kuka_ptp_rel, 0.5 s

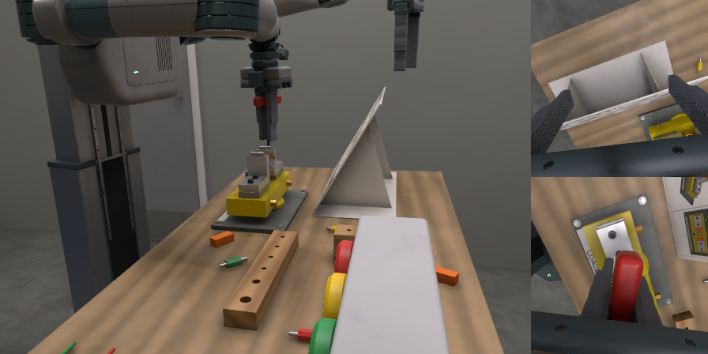R joints 88 4 -94 117 -94 87 -142, 402 87 179, 0 0 -100, 97 -26 0, 17. L joints 102 31 -92 76 99 -97 46, 706 219 339, 0 0 -100, 0 -100 0, 128. Torso joints 777. Base. Camera 915 -899 387, -45 85 -27, 89 46 -4

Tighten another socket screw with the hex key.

R: PTP_REL {A1 -0.65, A2 -0.13, A3 1.20, A4 -0.08, A5 -0.05, A6 1.51, A7 60.93}
R: GRIP(0.0)
L: PTP_REL {A1 0.32, A2 -0.10, A3 0.10, A4 -0.23, A5 0.19, A6 -0.34, A7 -0.08}
SET_torso({t1 -4.3})
